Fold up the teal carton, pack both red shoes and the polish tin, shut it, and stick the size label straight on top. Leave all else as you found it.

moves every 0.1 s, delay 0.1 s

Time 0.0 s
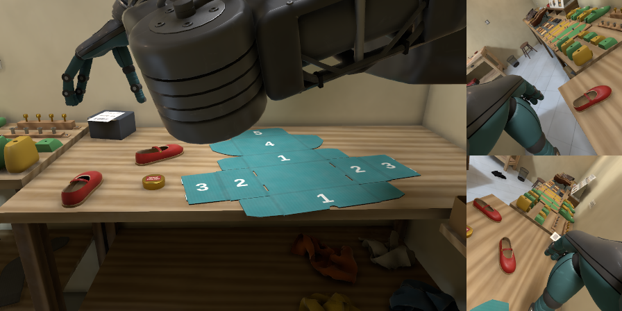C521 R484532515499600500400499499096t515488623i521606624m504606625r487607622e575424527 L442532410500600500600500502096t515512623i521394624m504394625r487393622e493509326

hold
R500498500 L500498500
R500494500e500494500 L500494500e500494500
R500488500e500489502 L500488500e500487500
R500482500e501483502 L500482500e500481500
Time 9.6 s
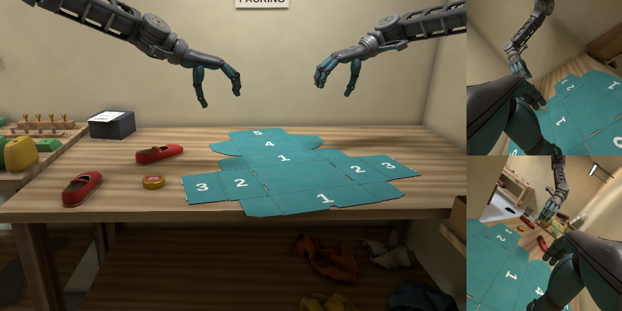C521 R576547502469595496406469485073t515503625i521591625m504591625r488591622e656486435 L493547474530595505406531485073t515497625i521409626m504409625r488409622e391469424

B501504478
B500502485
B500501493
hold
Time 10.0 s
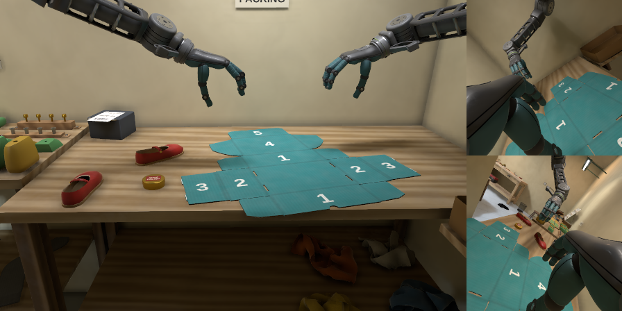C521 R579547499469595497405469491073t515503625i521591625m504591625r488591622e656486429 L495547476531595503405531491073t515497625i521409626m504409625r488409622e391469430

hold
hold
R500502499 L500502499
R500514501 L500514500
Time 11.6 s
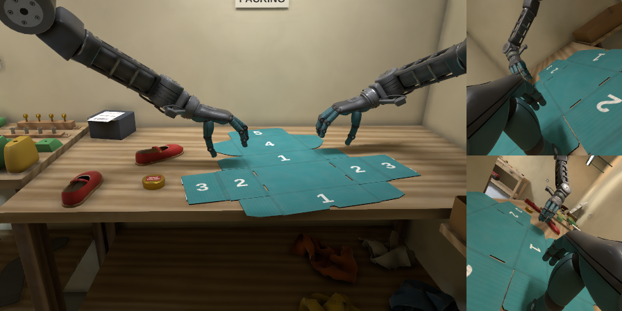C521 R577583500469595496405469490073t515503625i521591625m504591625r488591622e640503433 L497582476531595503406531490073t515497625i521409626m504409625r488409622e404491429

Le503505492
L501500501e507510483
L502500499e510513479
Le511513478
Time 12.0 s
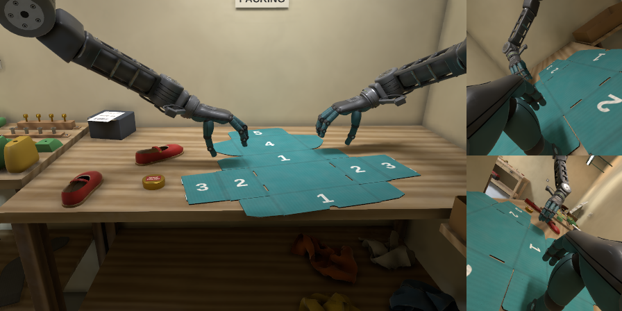C521 R577583500469595496405469490073t515503625i521591625m504591625r488591622e640503433 L497582476531595503406531490073t515497625i521409626m504409625r488409622e406494423

Le513513477
Le515514477
L501500501e518514477
Le520515477
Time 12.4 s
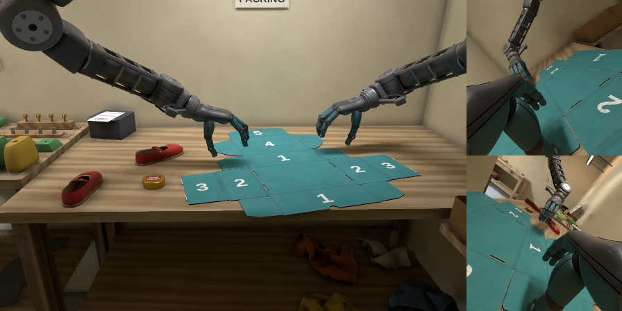C521 R577583500469595496405469490073t515503625i521591625m504591625r488591622e640503433 L497582476531595503405531490073t515497625i521409626m504409625r488409622e412500414

Le523515476
L500500500e524515477
Le517509485
hold
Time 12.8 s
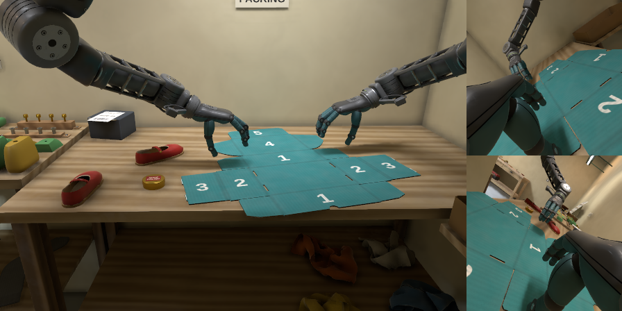C521 R577583500469595496405469490073t515503625i521591625m504591625r488591622e640503433 L497582476531595503406531490073t515497625i521409626m504409625r488409622e421506405

hold
hold
hold
R499510500 L501510500
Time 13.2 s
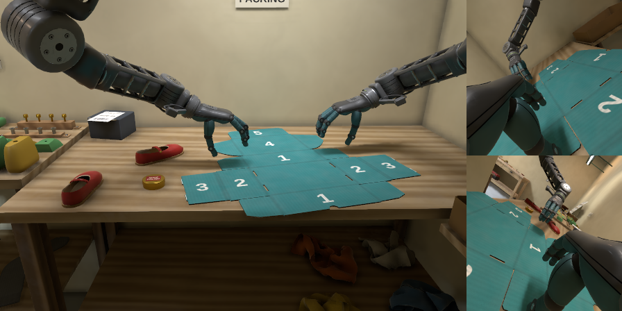C521 R577583500469595496405469490073t515503625i521591625m504591625r488591622e640503433 L497582476531595503405531490073t515497625i521409626m504409625r488409622e421506405

R498520500 L502520501
R498522499 L502521501
R499516499 L501516500
R500509500 L500509500
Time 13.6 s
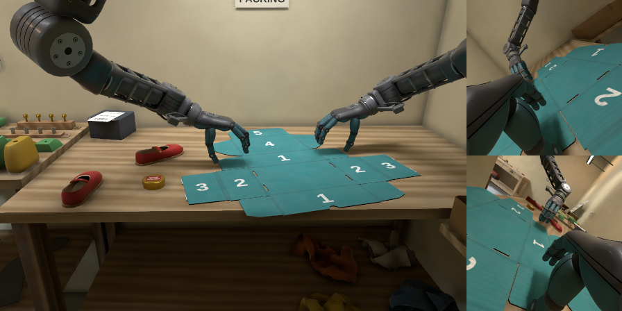C521 R577590500469595496406469490073t515503625i521591625m504591625r488591622e636505435 L497589477531595503405531490073t515497625i521409626m504409625r488409622e425509406

L500504500
hold
Rt497497499
Rt496497499 Lt498500500
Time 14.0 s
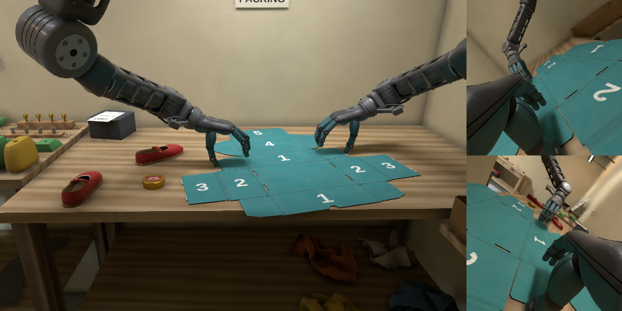C521 R577590500471596497405470491071t517505625i521591625m504591625r488591622e636505435 L498590477530595503405530490073t516497625i521409626m504409625r488409622e425509407

L500504498
Rt496496500 L500506498
Rt495496500
R499504498 L500506498
Lt497502500
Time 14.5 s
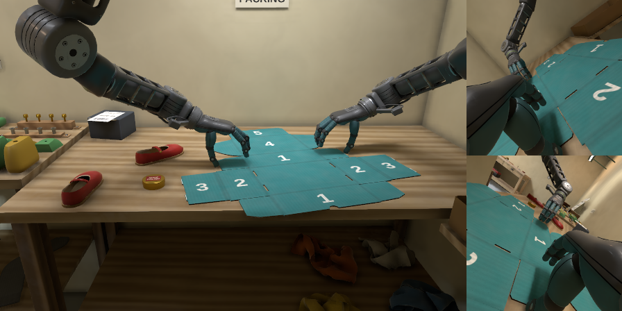C521 R577590500471596496405470491072t517504624i521591625m504591625r488591622e636505435 L497590477529596503405530489072t516496625i521409626m504409625r488409622e425509407

Rt494496500
R499505498t494496500 L501505499
R495505497 L504505500
R491505496t493496500 L508504501t496502499
R488505495 L511504501
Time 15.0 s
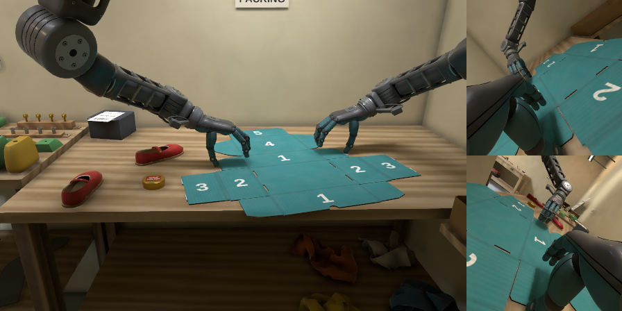C521 R576590500471596496405471491075t516500624i521591625m504591625r488591622e636506435 L498590477529596503405529489075t517499624i521409626m504409625r488409622e426509407

R488505495 L512504502
R491502496t494505500 L509501501t496496500
R494499497t495510501e500500501 L505497500t496495500
R496495498t497514501 L504494499
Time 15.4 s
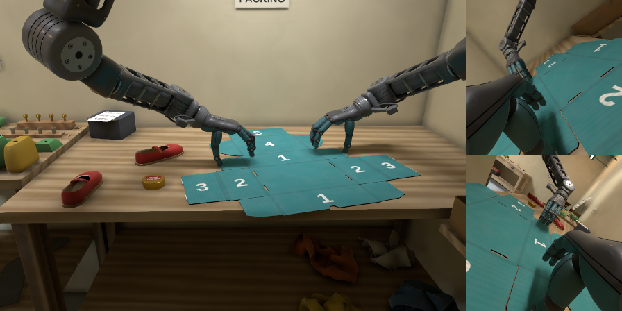C521 R573589499472596497405471491083t511493623i521591625m504591625r488591622e636506434 L501590478529596503405529489077t514502624i521409626m504409625r488409622e427510408

R498492499t500513501 L504491501t498493501
R496490499t502514501 L504489501t499492501
R494489498t504515501 L504488501t499490501
R493488498t505515501 L505488501t500488501
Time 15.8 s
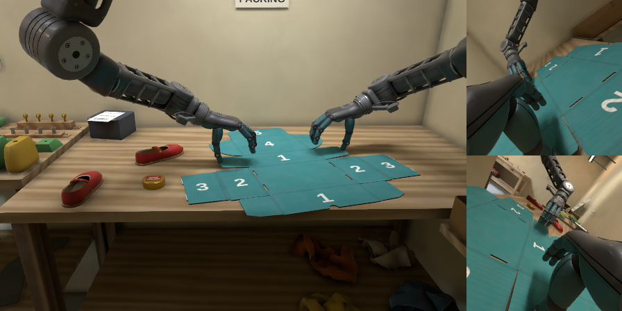C521 R572586499470595497405470490079t509497623i521591625m504591625r488591622e638504433 L502587478530595503405530489080t513504624i521409626m504409625r488409622e426509407

R491487497t506516501 L507487501t500486501
R490487496t506517501 L509486501t500484501
R488488495t506518501 L511487501t500483501
R487489495t507519501 L512488502t500481501
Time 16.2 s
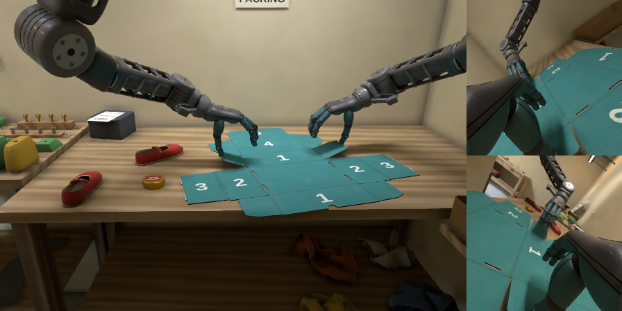C521 R571581499471596497405471490078t511497624i521591625m504591625r488591622e640503433 L504581479529596503405529489080t514505624i521409626m504409625r488409622e424508407

R489491495t507520500 L510490501t501480501
R505499499t507521500 L494498496t501478500
R522509503t507521500 L477508491t500478500
R527517504t506516500 L472517490t501482500
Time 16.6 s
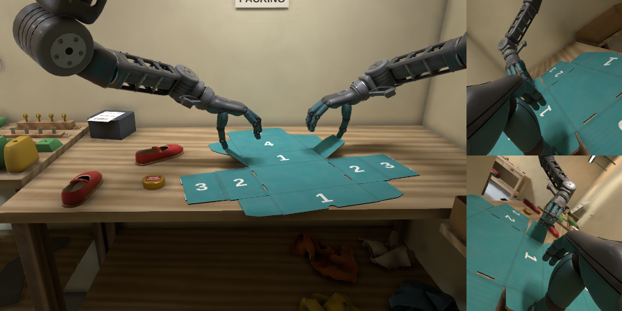C521 R572578499471596497405471490068t515508624i521591625m504591625r488591622e641502433 L503579478529596503405529489070t514494624i521409626m504409625r488409622e422507406

R523521504t502502500 L476521493t501497500
R512523504t497489501 L489523497t500510501
R501523501t496486500 L498523500t500514501
R498514499t497489500 L502515501t500511500
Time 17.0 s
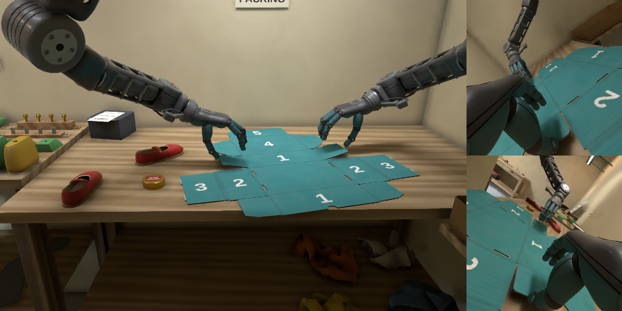C521 R579587500469595496406469490065t518511625i521591625m504591625r488591622e637505435 L495588476531595503406531490065t515489625i521409626m504409625r488409622e423507406

R499505500
hold
hold
R494500498500500502500t499499500 L504499501500500498500
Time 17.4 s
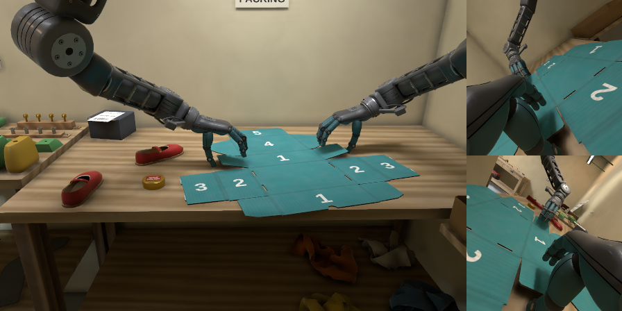C521 R578590500469595496405469490072t516503624i521591625m504591625r488591622e636505435 L496590476531595503405531490073t515497624i521409626m504409625r488409622e424508406

R488498497500500505500 L509498503501500495500
R485495496499500506500 L511494504501500494500
R487491497499500506500 L511491504501500494500
R488487497500500505500 L512487505500500496500
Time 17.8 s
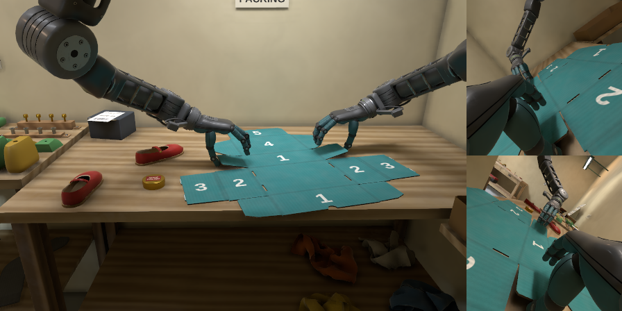C521 R574588499463593496408463491074t515502624i521591625m504591625r488591622e635506434 L499588477537593504408537490074t515498624i521409626m504409625r488409622e426509406

R489484496500501503500t500501500 L512485506500501497500
R490485495499502502500t500502500e508495493 L514485508
R491487494499502502500 L516487511500501498500t500498500
R493491493500503502500 L518489514501501497500
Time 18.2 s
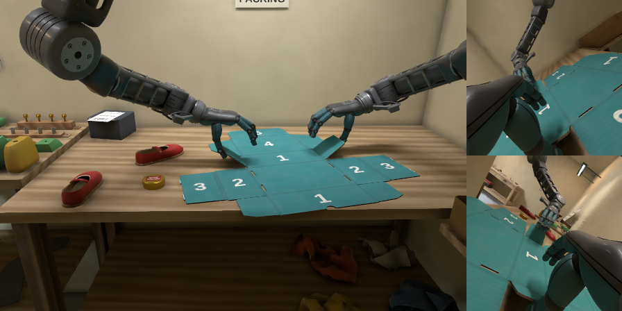C521 R569582497459591496409459492074t515501624i521591625m504591625r488591622e637505431 L505582480541591504409541491075t515499624i521409626m504409625r488409622e428510409

R495493493500503503500t501503500 L518491516501502497500
R495492493500504506500t501503501 L518492516500502495500t499498500
R494491494500505508500 L519492516500502492500
R493491493499505510500 L520492514501502490500t499497501
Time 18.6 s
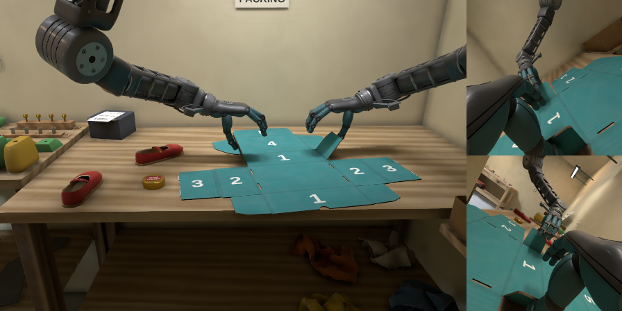C521 R566578495453588498412453497074t515502624i521591625m504591625r488591622e638505426 L513578487547588503412547493074t515498624i521409626m504409625r488409622e433514414

R491492493499504513500 L521492512501502488500
R486496495500503517500 L523496510501501484500
R482502497500502520500 L524502507501501481500t500496500
R483512498500501519500 L520513503501500481500
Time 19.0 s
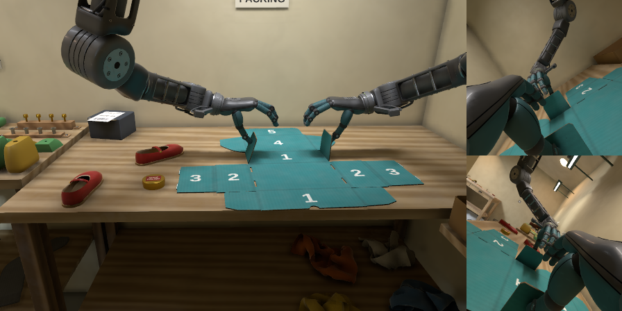C521 R561575492436577501423436501073t515503625i521591625m504591625r488591622e632509423 L523575491564577503423564496073t515497625i521409626m504409625r488409622e444518419

R487522500500501515500t501502500 L514522501501500485500
R493525500500500510500 L507525500501500490500
R497523499500500506500 L502522500501500494500t500500499
R500514500t500498499 L500514500t500501500
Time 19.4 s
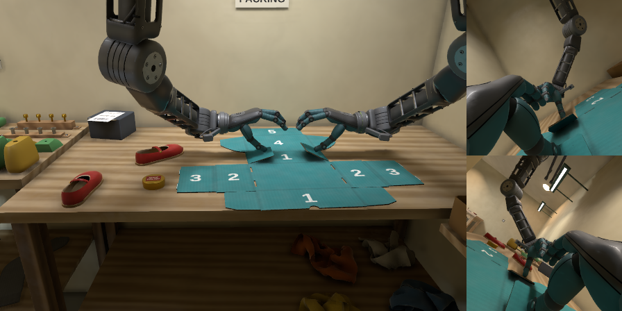C521 R556583492422562502438422501069t516507625i521591625m504591625r488591622e619515429 L528583492578562503438578497070t515494625i521409626m504409625r488409622e455520426

R501503500t500496499 L499505499t499505500
R500490499500499496500t498491499 L499491497499499504500t498509500
R502475499500498493500t498490499e528491485 L496476495499498507500t498511500
R507462497500497489500t499493500 L489462492499498510500t499509500
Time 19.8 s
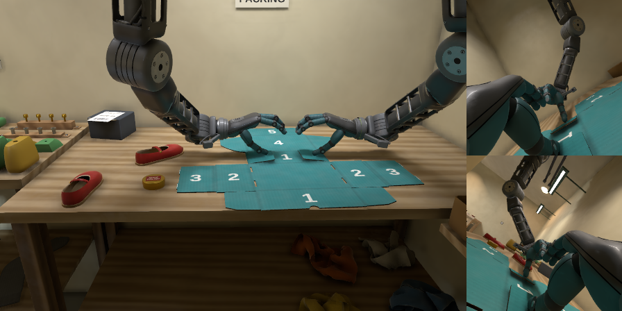C521 R556581492423564501436423501071t516505624i521591625m504591625r488591622e624513427 L528582492576564504436577496070t515494624i521409626m504409625r488409622e451519422

R512457491500497487500t499496500 L485457487499498513500
R519462477501496485500t500501500 L481462474499501514500t500501500
R524472463501495485500t500503500 L480472459499504514500t501497500
R525486452501492488500 L482486449500508512500e459476474
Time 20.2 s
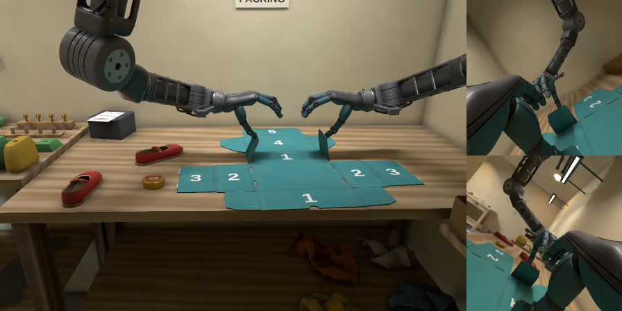C521 R563566485438579498421438497075t515501624i521591625m504591625r488591622e643501416 L520567484562578503422562495076t514500624i521409626m504409625r488409622e432513407

R522498447501490490500 L485498445500510510500
R521505446501490491500e526469483 L485506444500510510500t500499500
R521509446501491491500e523469485 L486510443500509509500
R521516447501493491500e518472485 L486515445500506509500
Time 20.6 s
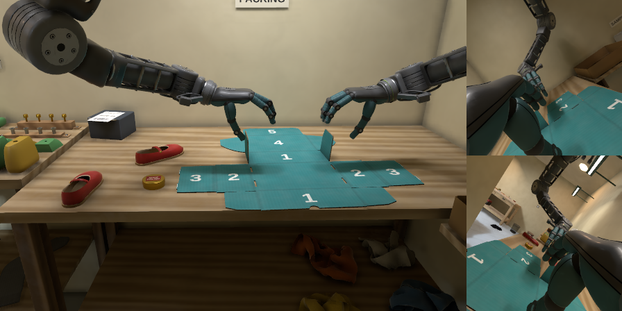C521 R573566463452587492414451486073t515502624i521591625m504591625r488591622e655487408 L513566460548588496413548507073t515498624i521409626m504409625r488409622e420503398

R520521449502495492500 L485521447501504509500
R520526451502498492500 L485526449501503509500
R520527455502499492500 L487528453500501508500
R517524463501500493500 L489524461500500507500
